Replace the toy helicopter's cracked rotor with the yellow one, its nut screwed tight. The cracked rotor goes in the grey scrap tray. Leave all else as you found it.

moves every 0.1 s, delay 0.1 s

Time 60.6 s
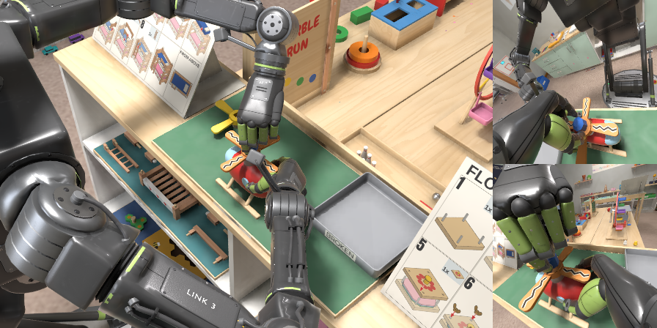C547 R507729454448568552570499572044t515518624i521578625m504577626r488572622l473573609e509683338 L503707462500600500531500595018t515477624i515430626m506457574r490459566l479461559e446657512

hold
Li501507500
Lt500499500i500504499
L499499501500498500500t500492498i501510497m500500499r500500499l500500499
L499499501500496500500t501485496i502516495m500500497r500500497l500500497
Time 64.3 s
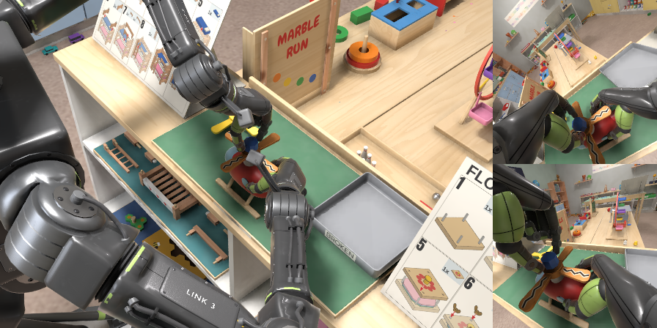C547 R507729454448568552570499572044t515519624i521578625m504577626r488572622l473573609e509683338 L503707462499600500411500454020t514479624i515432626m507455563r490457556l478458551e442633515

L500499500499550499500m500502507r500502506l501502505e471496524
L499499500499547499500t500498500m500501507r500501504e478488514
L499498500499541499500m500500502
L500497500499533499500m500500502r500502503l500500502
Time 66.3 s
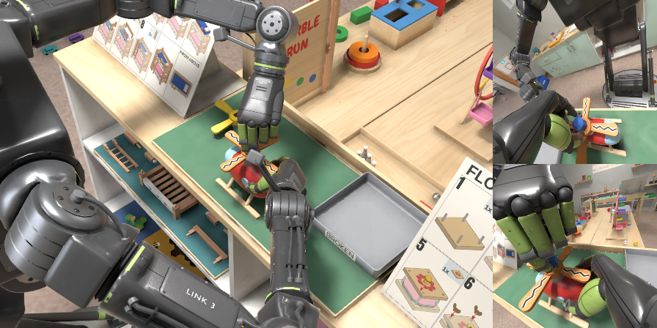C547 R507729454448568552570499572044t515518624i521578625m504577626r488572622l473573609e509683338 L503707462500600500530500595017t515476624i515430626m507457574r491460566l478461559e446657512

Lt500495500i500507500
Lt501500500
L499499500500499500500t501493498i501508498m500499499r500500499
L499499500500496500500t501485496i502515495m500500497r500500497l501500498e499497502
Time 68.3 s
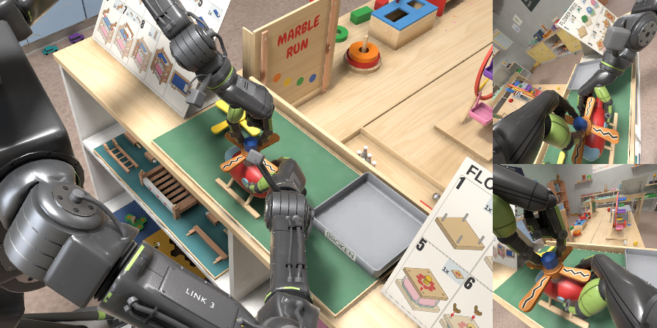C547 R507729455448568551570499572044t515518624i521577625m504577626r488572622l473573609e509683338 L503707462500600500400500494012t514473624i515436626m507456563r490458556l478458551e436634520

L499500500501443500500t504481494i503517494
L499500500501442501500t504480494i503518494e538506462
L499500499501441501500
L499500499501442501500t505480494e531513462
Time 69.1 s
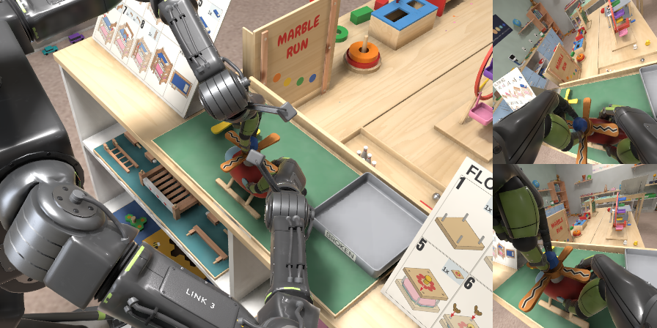C547 R507729454448568552570499572044t515519624i521578625m504577626r488572622l473573609e509683338 L502707462500600501471501404012t512473624i515437625m507456563r490457556l478458551e455639499

L499499500500500500500t507480494m499499499
hold
hold
hold
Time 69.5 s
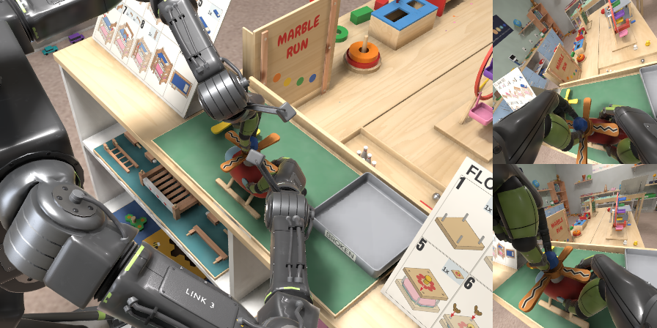C547 R507729454448568552570499572044t515518624i521578625m504577626r488572622l473573609e509683338 L502707462501600501471501404012t513473624i515436625m506455562r490457556l478458551e455639499

hold
L500500500t503490498i501509498
L501500500499503501500t499500500i500501500
L501500500499521501500t500502500i500498500
L501500500499541501500t500504500i500496500e481490526
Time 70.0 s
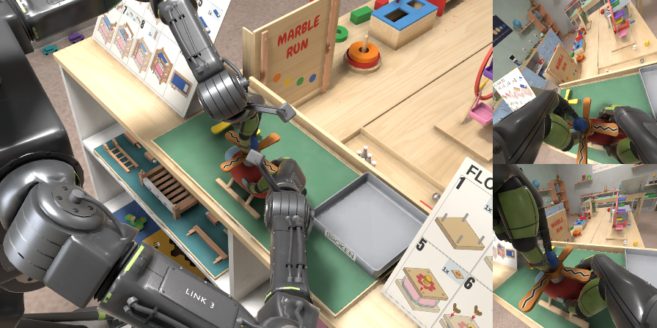C547 R507729454448568552570499572044t515518624i521578625m504577626r488572622l473573609e509683338 L503707462500600500466501406014t512474624i515435626m506455562r490457556l478458551e454638501

L499500501500551500500t501504500
L499499501500553500500i500497500e469493536
L498499500499554500500t501501500i500498500m500500501e467494533
L499498500499553500500t501499500m500501505r500501502l500500503
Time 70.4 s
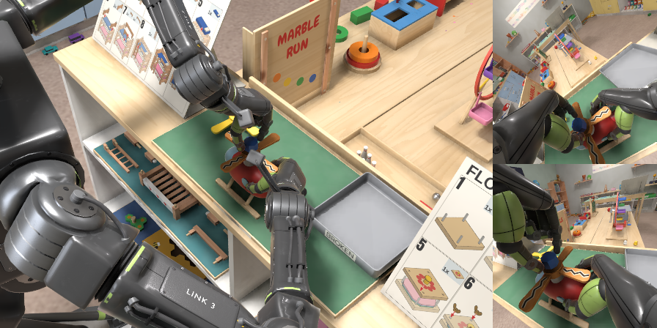C547 R507729454448568551570499572044t515518624i521577625m504577626r488572622l473573609e509683338 L503707462500600501411500454020t513478624i515431626m506455562r490457556l478458551e442634515

L499499500499550500500m500502507r500502506l501502505
L499499500499547500500t501499500m500502507r500501504l500501503e477491516
L499498501499540500500t501499500m500502505r500502506l501503504e486484506
L500497501499533499500m500501504r500501505l501502503
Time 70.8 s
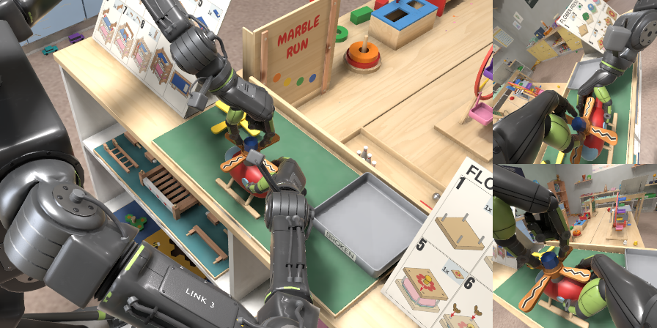C547 R507729454448568551570499572044t515518624i521577625m504577626r488572622l473573609e509683338 L503707462499600501405499530018t514477624i515430626m506457570r490459561l478460555e432631522

L500498501499529499500m500500502l501501504
L501499501499528499500m500499502l500500502
L501499500500528500500r500500501e497529509
L500499499500530500500m500499502e499545509
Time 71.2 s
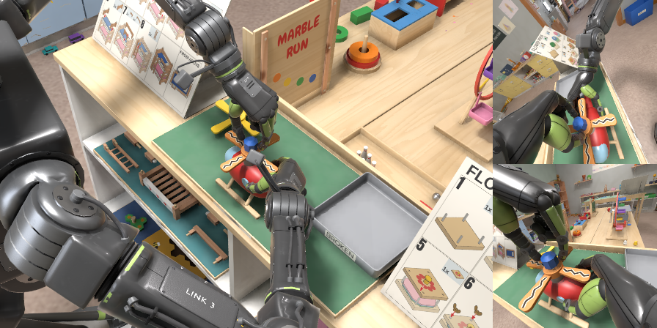C547 R507729454448568551570499572044t515518624i521577625m504577626r488572622l473573609e509683338 L503707462500600501422500563018t515477624i515430626m506457572r490460565l479461559e431635524

L498500500499532500500e501549505
L498499500499536500500e507548497
L498499500500544500500
L498500499500541499500
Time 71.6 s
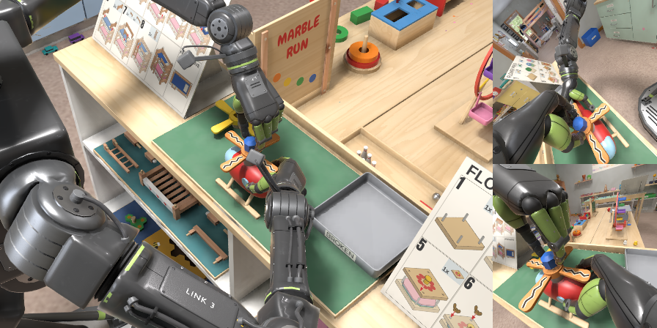C547 R507729454448568551570499572044t515518624i521577625m504577626r488572622l473573609e509683338 L503707462499600500462500592018t515477624i515430626m506457574r490460566l478461559e434653523

L499499499499523499500
L499499500500507500500
L499499500
hold
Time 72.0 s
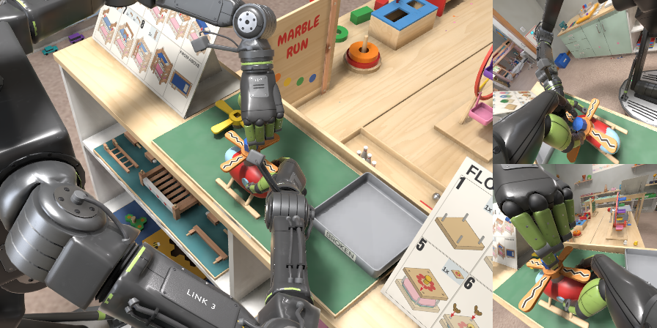C547 R507729454448568551570499572044t515518624i521577625m504577626r488572622l473573609e509683338 L502707462500600500491500600018t515477624i515430626m506457574r490460566l478461559e438655520

Lt500495500i500506500
hold
Lt500495500i500507500
Lt500499500i500503500
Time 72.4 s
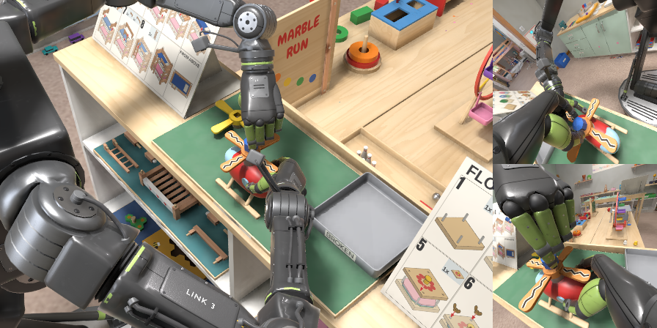C547 R507729454448568551570499572044t515518624i521577625m504577626r488572622l473573609e509683338 L503707462500600500491500600014t515474625i515434626m506457574r490460566l478461559e438655520

L499499500500499500500t501492498i501509497l501499500
L499500500500497500500t501485496i502515495m500500497r500500497l501499498
Rt497533489i498481496r502496499 L499500501500494500500t502480494i503519493
L499499501500489500500m500500497l501500497
L499499501500480500500t502481494i503519493m500500497r500500497
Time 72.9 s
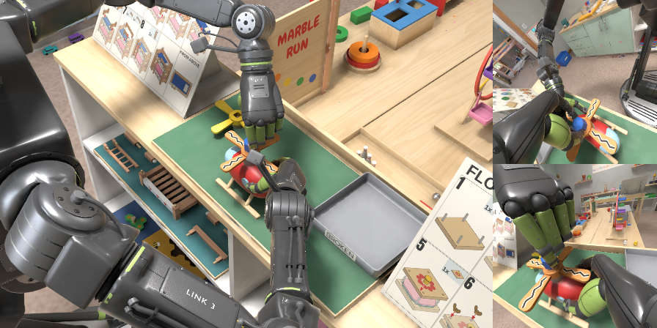C547 R507729454448568552570499572044t515519624i521578625m504577626r488572622l473573609e509683338 L503707462500600500484500599011t514473624i515436625m506457571r490460563l479461557e436655521

L499499501501469500500t503484496i503517495m500500497l501500498e483488513
L499499501501462499500t502489497i501511497m500500497r500500497l500500498e484480512
L500499501500462499500t503488497i502513496m500500497r500500497l500500498
L499499501499465499500t503486496i502515495m500500497l500500498
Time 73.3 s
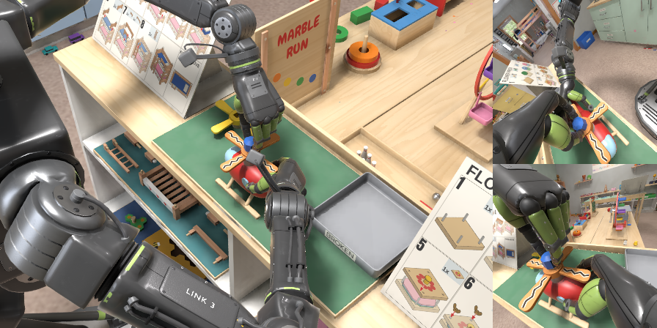C547 R507729454448568552570499572044t515519624i520578625m504577626r489572622l473573609e509683338 L503707462500600501441499581012t514473624i515435626m506456568r490460560l479461555e430648526

L499499500500467500500t503483496i503517495m500500497r500499497l500499498e497476501
L499499500500467501500t501489497i501511497m500500497l500499498
Rr500497499 L499499500500465501500t502487497i502513496m500499498
L499499500500462500500t502489497i501511497m500499498r500499499l500499499
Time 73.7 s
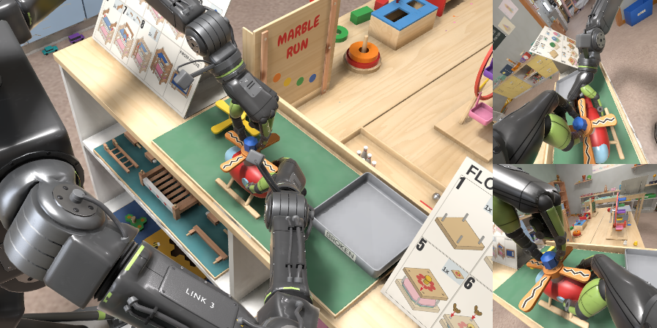C547 R507729454448568552570499572044t515519624i520578625m504577626r489572622l473573609e509683338 L503707462499600500410499544012t514473624i515436625m506456564r490459557l478460552e430641525

L499499500500460500500t502487497i502513496m500499499l500499499
L499499500500453500500t502485496i502515495r500499499e524503483
L499499500501446500500t503483496i503516495r500499499
L499498500501443500500t503481495i503518495e539503465
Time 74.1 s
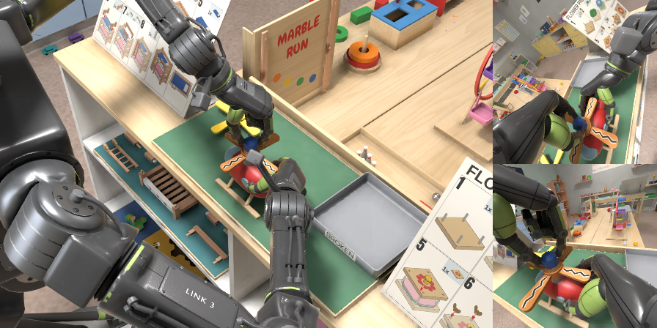C547 R507729455448568552570499572044t515519624i520578625m504577626r489572621l473573609e509683338 L503707462500600500402500481012t514473624i515436625m506455563r490458556l478459551e439643519

L499497500501447500500t503480494i503519494r499499499
L499497500501468500500
L499498500501489501500
L499499500500498501500
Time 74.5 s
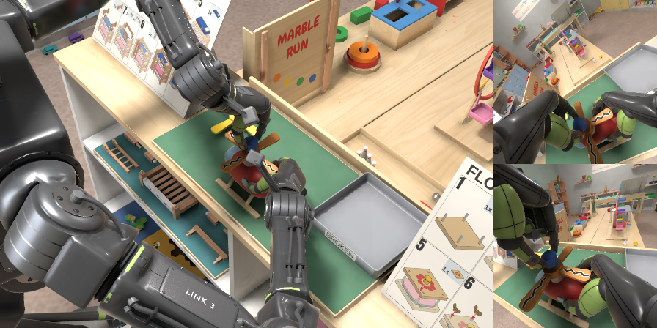C547 R507729454448568552570499572044t515519624i520578625m504577626r489572621l473573609e509683338 L503706462501600500430501429012t514473624i515436626m506455563r490457556l478459551e448644510

L499499500t503486497i502513496r500499500
Lt502491498i501508498
hold
R498504499t498524494i500486498m500491498r500498500 L499497501
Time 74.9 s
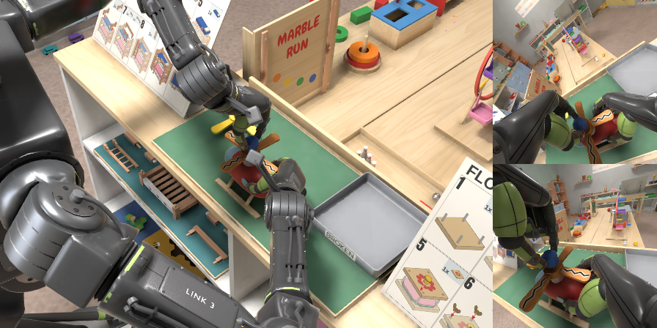C547 R507729454448568552570499572044t515519624i520578625m504577626r489572621l473573609e509683338 L503706462500600500430500429013t515473624i515436626m506455563r490457556l478459551e448644510

R499500500t499507499i500496500m500497500r500499500 L498488503
R499497500500500500500t500499500i500501500m500501500r500501500l500501500 L496479508501502499500
R499496500t500497500i499503500m500503500r500503500l500504500 L492478522503506498500
Rt500494500i500505500m500505500r500507500l500507500 L487480537505510497500e467485530
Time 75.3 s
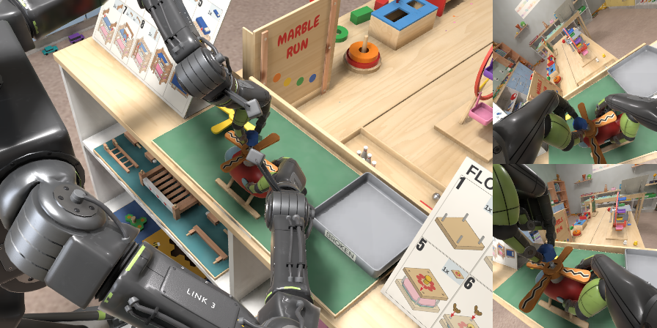C547 R508729454448568552570499572047t515517624i521579626m504578626r489573622l473573609e509683338 L502700465501600501428502430013t515473624i515435626m506455563r490457556l478459551e444641514

Rt500481499i500518499m500518499r500518500l501516499 L483482546506512496500e456484535
R499497500t500472499i500522500m500527500r500525501l500523495 L482482548506513495500
R502488495m500522499r499526500l500521494 L483483549506514495500t501489497i502511497
R505477491i501509499 L484482549506514495500t501487497i502513496
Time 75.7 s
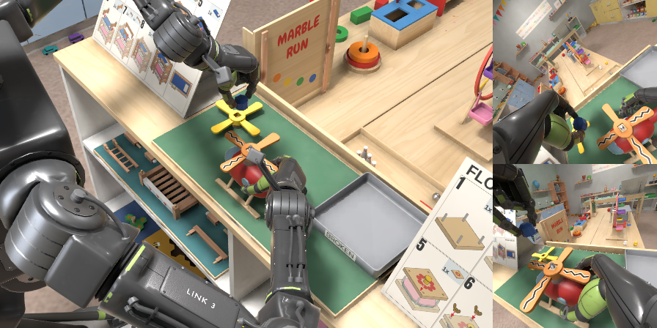C547 R508727454448568552570499572091t515494624i520600626m504600626r488595623l473594607e509682337 L496693484508599509417512445013t515473624i515435626m506455563r490457556l478459551e423636529

R504464492499500500500t500497499i501504499l500506497 L483482549506513495500t501485496i502515495e436499523
R500456496499501500500l499503498 L483483548506513495500t501483495i502517494e435501517
R497454499499504500500 L483483549506513495500t501481495i503518494e434506512
R495462501499509500500 L484483548506513495500t501480494i503519494e438507506
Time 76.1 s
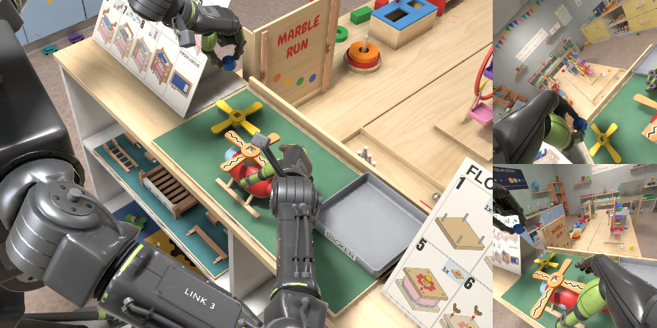C547 R509712452449568552571500570096t515488623i521604625m504606625r488606622l473602604e511675333 L490686506518597516409522464012t515473624i515436625m506455563r490457556l478459551e394637537

R493477502498513499500 L485484544505512496500t502480494
R492491503498516499500 L487487537505510496500
R492497503499517500500 L491489527504507497500
R492498503499518500500 L494492518503505498500
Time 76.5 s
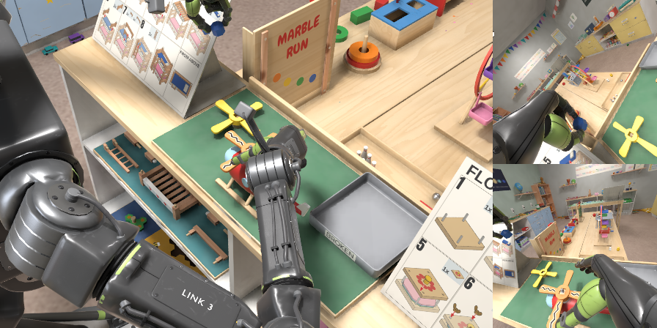C547 R507704453461571559584500555096t515487623i521605625m504606625r488607622l472601604e510679336 L484680524526594520407530481012t515473624i515436626m506455563r490457556l478459551e376640537

R493498503498518500500e499516519 L497495508
R492497503498518499500e501514523 Lt501487497i502514496
R492497503498518499500 Lt501491498i501509497
R492498503498518499500
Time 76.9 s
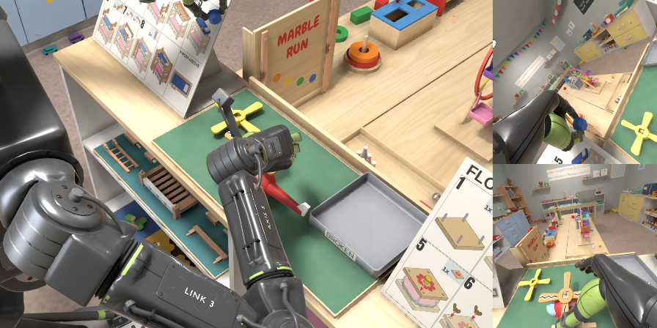C547 R505703455479572566595501530096t515487623i521605625m504606625r488607622l472601604e510686345 L483678527528594520406531485012t514473624i515436626m506455563r490457556l478459551e374640536

R491498503498517499500 L499499499
R491498503498517500500
R492498503498515500500
R493498503498513499500
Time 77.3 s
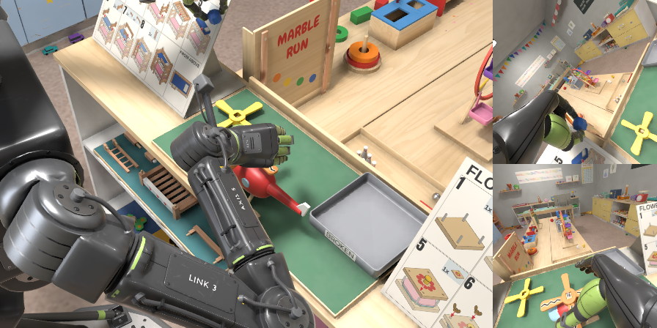C547 R503702456497574567600501504096t515487623i521605625m504606625r488607622l472601604e508692359 L483679527528594520406531484013t515473624i515435625m506455563r490457556l478459551e374640536

R495499502498510499500
R497499501499507500500
R498499499
hold
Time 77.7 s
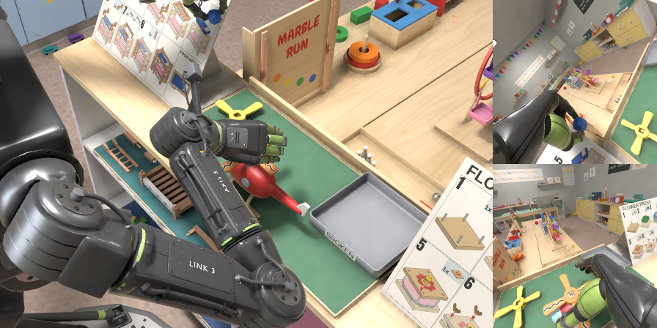C547 R501702457506575566600500491096t515487623i521605625m504606625r488607622l472601604e507694367 L483679527528594520406531484013t515473624i515435625m506455563r490457556l478459551e374640536

Rl500503498
R500499499
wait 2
R501500498 L500498498
L500498497
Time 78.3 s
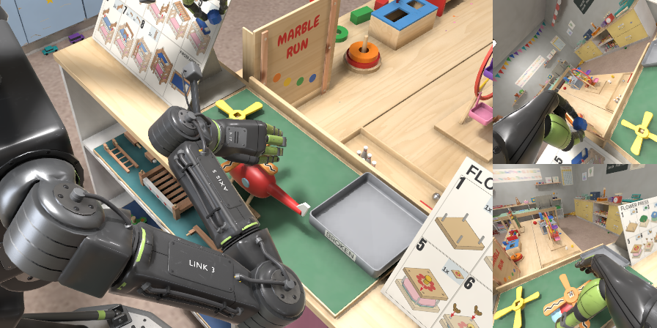C547 R501702457506575566600500491096t515487623i521605625m504606625r488607622l473601604e507694366 L483679527528594520406531484013t515473624i515435625m506455563r490457556l478459551e374640536

hold
hold
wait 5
Ri499501499m500487500r500495501
Ri497501499m500461491r500471499l500488504
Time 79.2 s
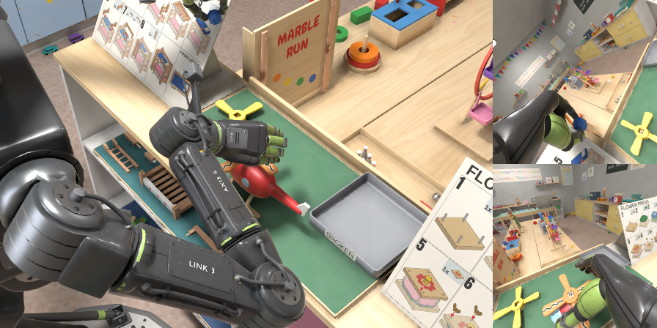C547 R502702457506575566600500491096t515487623i521604625m504599625r488604622l473601604e507694366 L483678527528594520406531484013t515473624i515435625m506455563r490457556l478459551e374640536

Ri495501499m501443468r501440477l504457500
Ri495503498m502452454r502441451l506439476
Rm502476459r504466449l505452453
Rr503491468l503481457
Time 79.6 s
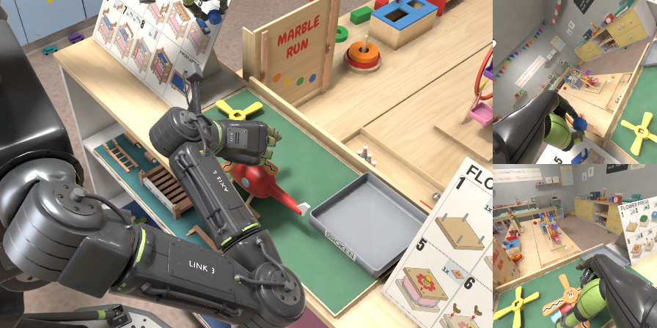C547 R502702457506575566600500491071t515487623i515602625m506544578r490540574l478537574e507694366 L483678527528594520406531484013t515473624i515435625m506455563r490457556l478459551e374640536

Rr500499490l501500477
Rr500500495l501502493
Rl501501497
Rr500500498
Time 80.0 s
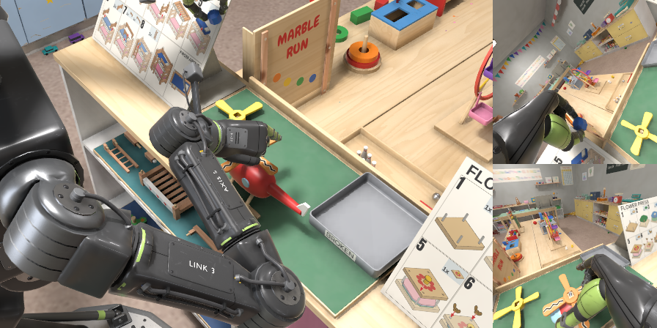C547 R502702457506575566600500491071t515487623i515602625m506544575r490540566l479539560e507694366 L483678527528594520406531484013t515473624i515435625m506455563r490457556l478459551e374640536

Rr500500499l500500499
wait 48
R501503499t500511502i500495501e501498499
R501508499i500495501e500499496
R501510498i500497500
R500510498t500505500i500502499
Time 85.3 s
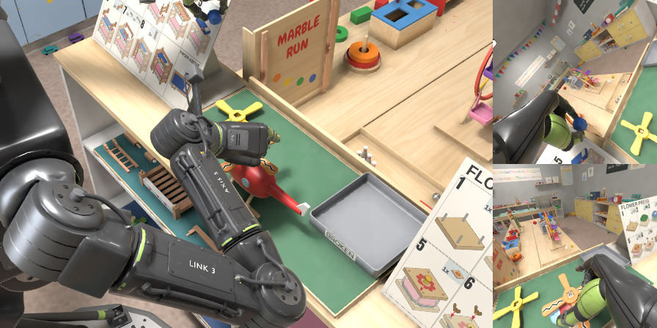C547 R502704457506575565600500491058t515497625i515594627m506544575r490540566l479539560e507694365 L483678527528594520406531484013t515473624i515435625m506455563r490457556l478459551e374640536

R501510499t500504500i500504498
R500509500499500500500i500504498
R500508500t500504500i500509498 Li501509498
R500507500t500504500
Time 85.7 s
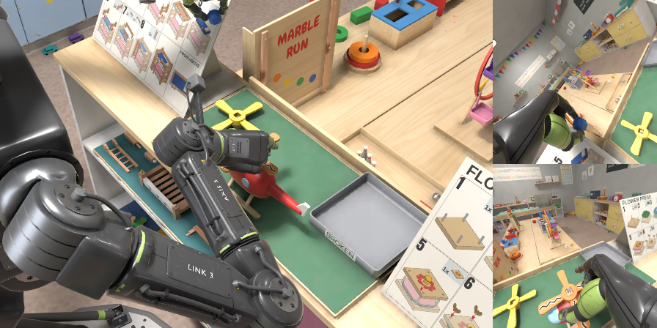C547 R502709457506576565600500491053t515501625i515593627m506544575r490540566l479539560e506696364 L483678527528594520406531484013t515473624i515435625m506455563r490457556l478459551e374640536

R500507500t500504500
R500507500t500504500
R500506500t500504500
R500505500t500504500
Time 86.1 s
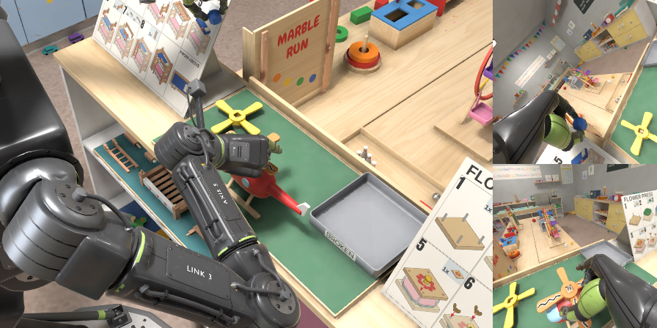C547 R503713458506576565600500491051t516506625i515601625m506544575r490540566l479539560e505697363 L483678527528594520406531484013t515473624i515435626m506455563r490457556l478459551e374640536

R499504500t500504500
R499504500
R500504500t499503500
R500503500t499503500
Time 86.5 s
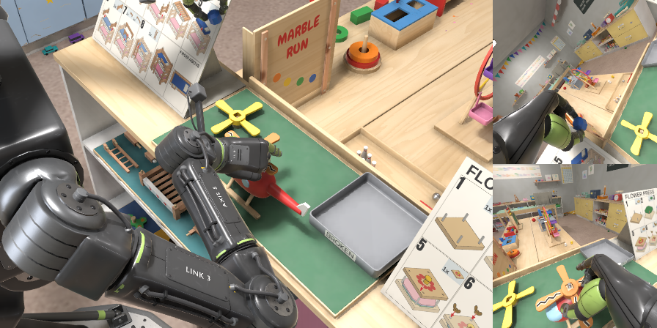C547 R502714458506576565600500491048t516510625i515601625m506544575r490540566l479539560e504698363 L483678527528594520406531484013t515473624i515435626m506455563r490457556l478459551e374640536

R500502500t500503500
Rt500503500
hold
Rt500502500
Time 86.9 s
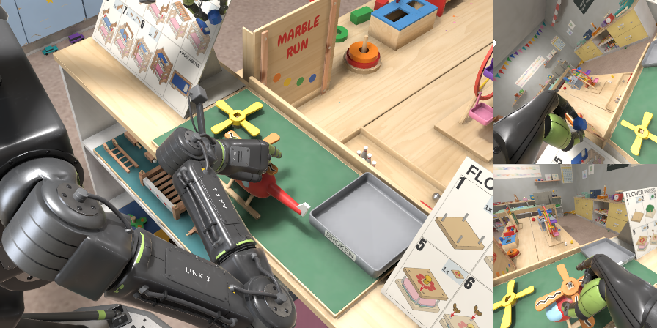C547 R503715459506576565600500491044t515514625i515601625m506544575r490540566l479539560e504698363 L483678527528594520406531484013t515473624i515435626m506455563r490457556l478459551e374640536

Rt500502500
Ri500496501m500500499
Ri500497500m500499500
Rt500502500i500497500
Ri500501499
R500498498
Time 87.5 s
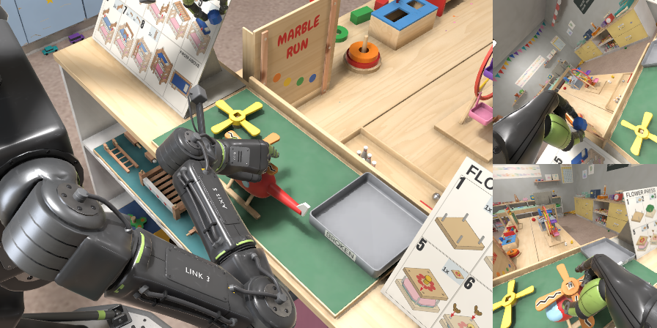C547 R503715459506576565600500491037t515516625i515593627m506543575r490540566l479539560e504698363 L483678527528594520406531484013t515473624i515435626m506455563r490457556l478459551e374640536

R500495498t500501500i500504498m500501500e503496501
R499492499t500501500i500504498e504495503
R499490499t500502500i500509498
R500489499
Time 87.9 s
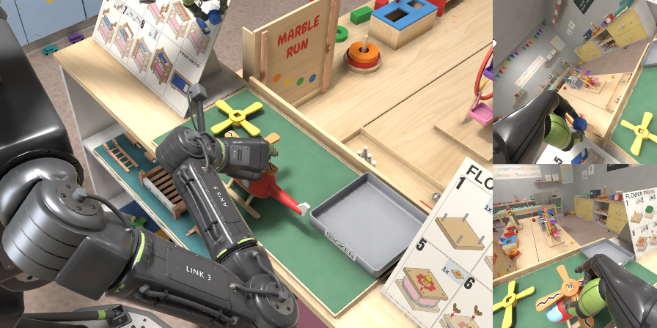C547 R502713459506576565600500491037t515517625i515593627m506544574r490540566l479539560e505697364 L483678527528594520406531484013t515473624i515435626m506455563r490457556l478459551e374640536

R500487499t500502500
R499486499t500502500
R499485499
R500487499t500502500
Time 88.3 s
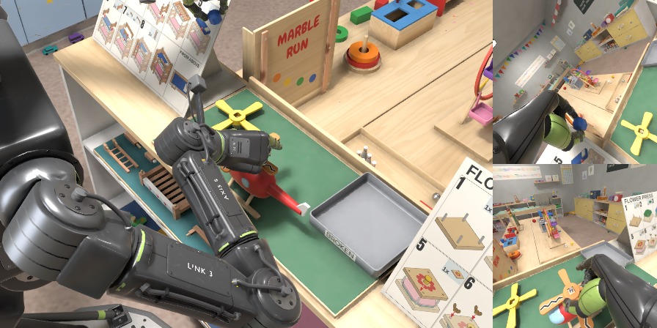C547 R502708459506576565600500491039t515519625i515601625m506544574r490540566l479539560e506696365 L483678527528594520406531484013t515473624i515435626m506455563r490457556l478459551e374640536

R500492499
hold
Rt500501500
hold
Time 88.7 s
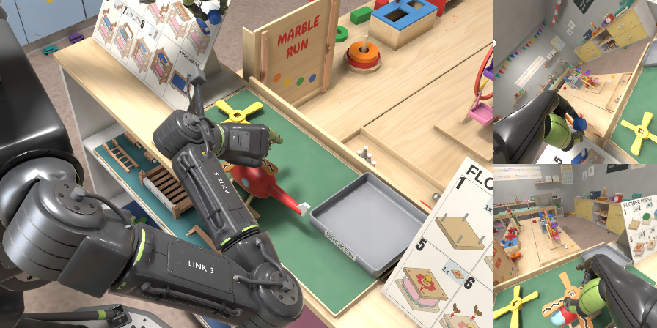C547 R502706459506576565600500491037t515521625i515601625m506544574r490540566l479539560e506695366 L483678527528594520406531484013t515473624i515435626m506455563r490457556l478459551e374640536

hold
Rt500503499i500494501m500500499r500500499l500500499
Rt501510498i500486503m500500497r500500497l500500497
Rt500501500i500498500m500499500r499500500l501500500
Rm500500501r500500501l500500501
Rt499497501
